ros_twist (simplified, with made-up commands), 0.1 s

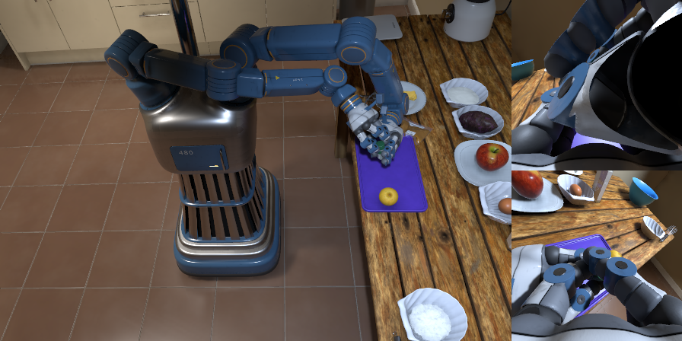R 278 560 126, 65 60 -46, 76 -56 34, 0, tips 0 -11 115, 18 -6 111, -17 25 118. L 284 553 85, 92 -39 2, -38 -91 -13, 9, tips 0 5 117, 13 -26 124, -17 -27 124. Camera 1139 318 1035, -64 -9 -76, -4 100 -9

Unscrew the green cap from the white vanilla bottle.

right_twist: {linear: {x: -0.007, y: 0.002, z: -0.002}, angular: {x: -0.10, y: -0.16, z: 0.80}}
right_gripper: {position: 0.000}
right_thumb: {thumb_x: 0.000, thumb_y: 0.000, thumb_z: 0.000}
right_index: {index_x: 0.000, index_y: 0.000, index_z: 0.000}
right_middle: {middle_x: 0.000, middle_y: 0.000, middle_z: 0.000}
left_twist: {linear: {x: 0.000, y: 0.000, z: 0.000}, angular: {x: 0.00, y: 0.00, z: 0.00}}
left_gripper: {position: 0.000}
left_thumb: {thumb_x: 0.000, thumb_y: 0.000, thumb_z: 0.000}
left_index: {index_x: 0.001, index_y: 0.006, index_z: -0.011}
left_middle: {middle_x: 0.000, middle_y: 0.000, middle_z: 0.000}
